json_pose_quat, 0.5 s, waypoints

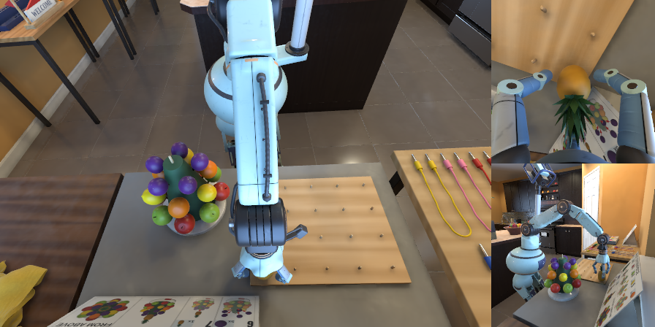R 578 -131 828, 0 0 -100, 93 -36 0, 72, tips 0 -44 147, 38 22 147, -38 22 147. Base. Camera 721 -166 1426, -60 10 -80, 25 97 -7
{"arm": {"position": [0.578, -0.131, 0.828], "rotation": [0.001, -0.826, -0.564, -0.002], "gripper": 0.072, "thumb": [0.000, -0.044, 0.147], "index": [0.038, 0.022, 0.147], "middle": [-0.038, 0.022, 0.147]}, "base": [0.000, 0.000, 0.000]}

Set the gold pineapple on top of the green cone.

{"arm": {"gripper": 0.043, "thumb": [0.000, -0.030, 0.145], "index": [0.024, 0.014, 0.145], "middle": [-0.024, 0.014, 0.145]}}
